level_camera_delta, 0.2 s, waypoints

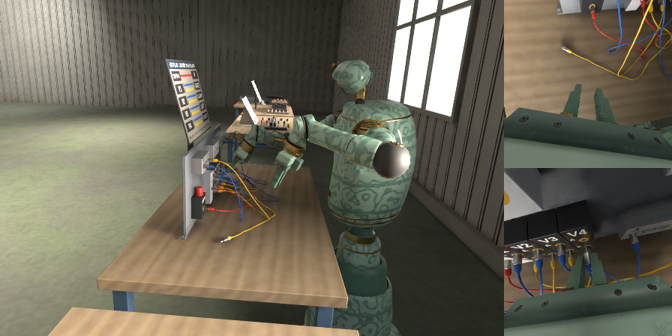R -90 444 1569, -58 81 3, 7 1 100, 12. L 92 362 1139, -36 91 18, 44 0 90, 25. Base. Camera 1429, 1 27 96, 100 -4 0

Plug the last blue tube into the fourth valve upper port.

R488499501500500500488 L500500500 B500500500
